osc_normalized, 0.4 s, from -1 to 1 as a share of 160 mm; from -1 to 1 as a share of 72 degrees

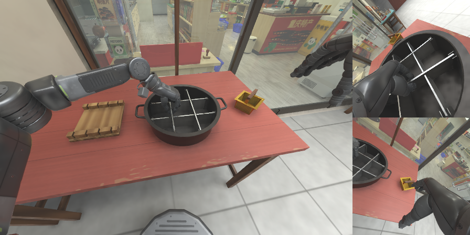R 430 -329 281, 0 0 -100, 100 0 0, 96, tips 15 -12 123, 21 106 124, 4 106 125, -13 107 122, -28 104 102. L 560 27 64, 0 0 -100, -15 99 0, 0, tips 15 -40 124, 21 -53 125, 7 -52 125, -10 -42 57, -22 -42 51. Base. Camera 179 0 436, 68 1 -74, 1 -100 0

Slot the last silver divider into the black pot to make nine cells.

[0.000, 0.000, 0.000, 0.000, 0.000, 0.000, -1.00, 0.000, 0.000, 0.000, 0.000, 0.000, 0.000, 0.000, 0.000, 0.000, 0.000, 0.000, 0.000, 0.000, 0.000, 0.000, 0.003, 0.001, -0.040, 0.000, 0.000, 0.000, 1.00, -0.016, -0.003, 0.000, 0.000, 0.000, 0.000, 0.000, 0.000, 0.000, -0.002, -0.007, -0.007, 0.000, 0.000, 0.000, 0.000, 0.000, 0.000]
